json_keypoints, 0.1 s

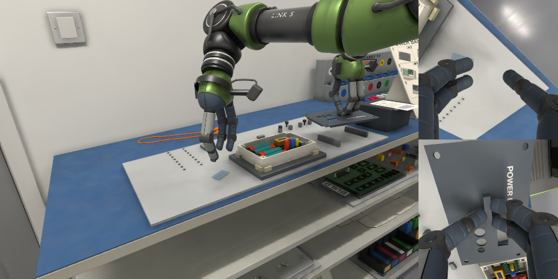R 354 -85 99, -2 1 -100, -98 20 2, 3, tips 0 -10 144, 12 10 146, -12 10 146. L 315 342 105, 0 0 -100, -60 80 0, 35, tips 0 26 146, 12 -26 146, -12 -25 147. Base. Camera -104 566 308, 84 -41 -36, -46 -89 -7
{"right": {"points": [356.9, -86.6, 219.3, 365.3, -87.7, 99.1, 343.1, -83.1, 99.6], "thumb": [0.0, -9.9, 144.0], "index": [11.5, 9.9, 145.8], "middle": [-11.5, 9.8, 146.0]}, "left": {"points": [315.1, 342.1, 224.6, 298.8, 364.2, 104.6, 331.4, 320.3, 104.6], "thumb": [0.0, 26.3, 145.6], "index": [11.5, -25.6, 146.3], "middle": [-11.5, -25.4, 146.6]}, "base": [0.0, 0.0, 0.000]}

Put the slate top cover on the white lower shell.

{"right": {"points": [351.2, -53.1, 219.7, 364.7, -53.5, 100.0, 348.9, -41.3, 99.8], "thumb": [0.0, 3.2, 137.9], "index": [11.5, -0.3, 141.6], "middle": [-11.5, -0.4, 141.7]}, "left": {"points": [315.2, 342.3, 224.5, 298.9, 364.4, 104.5, 331.5, 320.4, 104.5], "thumb": [0.0, 25.9, 145.3], "index": [11.5, -25.8, 146.2], "middle": [-11.5, -25.5, 146.6]}, "base": [0.1, 0.1, 0.000]}
